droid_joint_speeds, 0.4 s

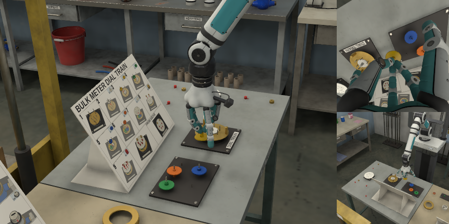R joints -5 40 107 1 33 -12, 569 48 129, 0 1 -100, 96 28 0, 0, tips 0 -6 147, 94 -31 142, 5 6 147, -6 8 147, -94 -31 143. Torso joints 824. Base. Camera 148 1213 852, 37 -80 -47, -92 -40 -4

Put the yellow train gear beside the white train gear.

[0.40, 0.06, -0.11, 0.01, 0.05, -0.08, 1.00, 0.000, 0.000, 0.000, 0.000, 0.000, 0.000, 0.000, 0.000, 0.000, 0.000, 0.000, 0.000, 0.000, 0.000, 0.000, 0.000, 0.000, 0.000, 0.000]
